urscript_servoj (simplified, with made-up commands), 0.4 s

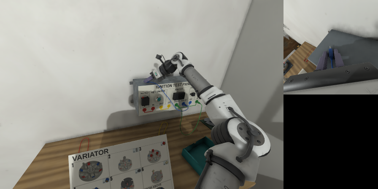R joints 61 109 -67 69 -47 72 -34, 857 -82 465, 50 65 -57, 79 -61 0, 22. Torso joints 667. Base. Camera 261 -6 633, 91 -6 -41, -7 -100 0
servoj([1.0605, 1.9080, -1.1661, 1.2085, -0.8268, 1.2510, -0.5934])
rq_move(204)
set_torso([0.667])
set_base([0.000, 0.000, 0.0000])

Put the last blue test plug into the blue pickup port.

servoj([1.0507, 1.9103, -1.1696, 1.1923, -0.8261, 1.2697, -0.6025])
rq_move(255)
set_base([0.000, 0.000, -0.0001])
